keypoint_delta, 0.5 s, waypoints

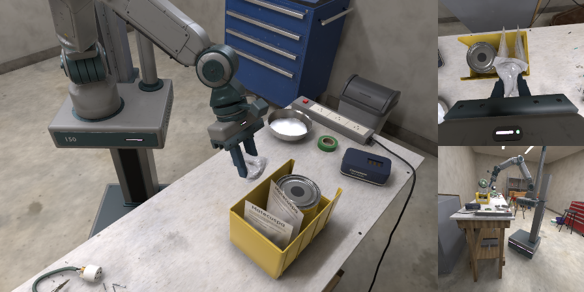R 66 496 482, 30 90 -30, -71 -1 -71, 25. Camera 1589, 0 67 74, 100 -1 0

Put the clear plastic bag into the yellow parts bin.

R533502466497499497504499503
